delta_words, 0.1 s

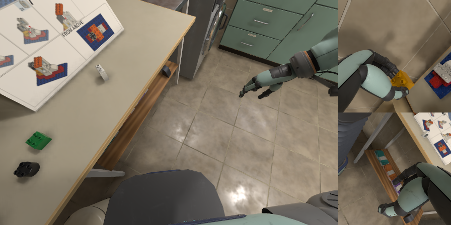R 270 336 227, 0 100 -1, -100 0 7, 32, tips 12 9 104, 13 69 105, 5 37 62. L -617 92 203, -6 99 -13, 90 0 -44, 26, tips 13 -18 104, 17 -57 105, 3 -57 106. Base. Camera 1229, 3 90 44, 100 -3 0

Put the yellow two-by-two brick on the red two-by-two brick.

R right 0 close 1t500499500i500499500m500500500 L left 33 down 40 away 9 ccw 1 close 15t501483496i500510497m500506498 B500500500
